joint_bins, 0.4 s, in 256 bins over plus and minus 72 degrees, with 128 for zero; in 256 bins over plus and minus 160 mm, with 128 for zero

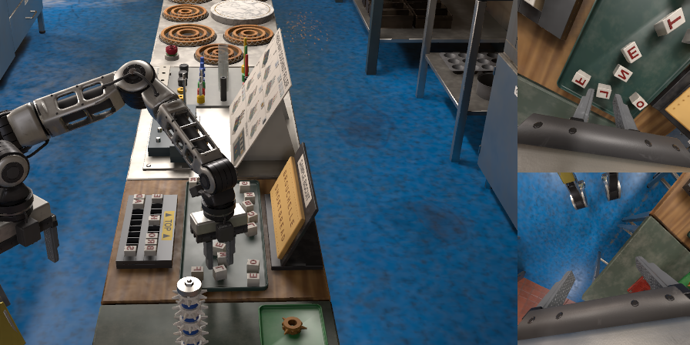R joints 112 14 -87 89 -68 98 -103, 404 -2 230, 0 0 -100, 0 100 0, 110. L joints -57 127 34 81 115 -66 -15, 482 409 50, 0 0 -100, 48 88 0, 35. Torso joints 325. Base. Camera 1329 -547 1020, -53 68 -51, 78 62 2

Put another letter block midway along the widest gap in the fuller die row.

128 128 128 128 128 128 128 255 126 128 128 128 128 130 128 81 128 128 128 128
